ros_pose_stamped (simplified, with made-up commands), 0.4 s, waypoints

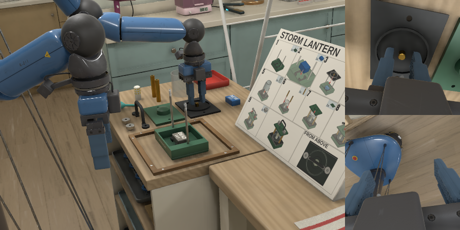R 312 -334 160, 1 0 -100, 0 -100 0, 94. L 570 190 31, 0 0 -100, -97 -24 0, 28. Base. Camera 404 -1068 539, 6 91 -40, 99 -10 -8
right_pose: {position: {x: 0.3121, y: -0.3340, z: 0.1602}, orientation: {x: 1.000, y: 0.001, z: 0.005, w: 0.002}}
right_gripper: {position: 0.0940}
left_pose: {position: {x: 0.5700, y: 0.1902, z: 0.0313}, orientation: {x: -0.789, y: 0.615, z: 0.000, w: 0.001}}
left_gripper: {position: 0.0278}
base: {forward: 0.0000, left: 0.0000, turn_left: 0.000}

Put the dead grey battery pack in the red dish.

right_pose: {position: {x: 0.3119, y: -0.3339, z: 0.1603}, orientation: {x: 1.000, y: 0.001, z: 0.005, w: 0.002}}
left_pose: {position: {x: 0.5263, y: 0.0842, z: 0.1357}, orientation: {x: -0.789, y: 0.615, z: 0.000, w: 0.001}}
left_gripper: {position: 0.0468}
base: {forward: 0.0000, left: -0.0001, turn_left: 0.000}
